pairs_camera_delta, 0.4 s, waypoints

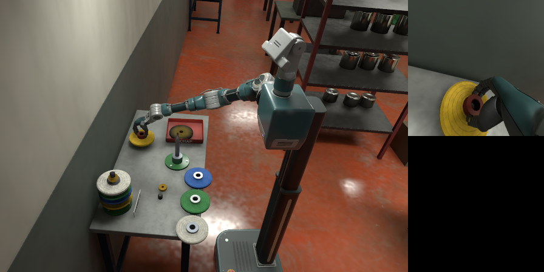R -370 -11 1853, -7 77 63, -86 -37 35, 42, tips 15 18 124, 24 75 125, 6 75 126, -10 43 56, -22 42 51. Base. Camera 1246, 6 -78 -63

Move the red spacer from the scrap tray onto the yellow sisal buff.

position x=+1 y=+3 z=+2 rotation rx=+0.0 ry=+0.8 rz=+0.3 grip=+3 thumb thumb_x=+0 thumb_y=-1 thumb_z=+0 index index_x=+0 index_y=+2 index_z=+0 middle middle_x=+0 middle_y=+2 middle_z=+0 ring ring_x=+0 ring_y=+0 ring_z=+0 little little_x=+1 little_y=+0 little_z=+0 | base forward=+0 left=+0 turn_left=+0.0
